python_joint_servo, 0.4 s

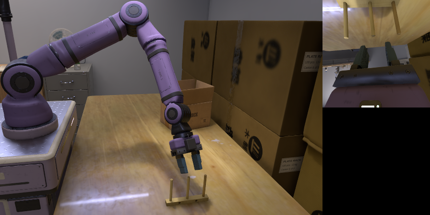R joints -15 60 -43 111 36 5 36, 789 -346 145, 13 -56 -82, 97 22 0, 44. Camera 546 -993 605, 19 92 -34, 98 -20 2
arm.servo_j([-0.257, 1.039, -0.747, 1.939, 0.624, 0.093, 0.625])
arm.gripper.move(0.044)

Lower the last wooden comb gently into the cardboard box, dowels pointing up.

arm.servo_j([-0.245, 1.035, -0.728, 1.946, 0.623, 0.069, 0.620])
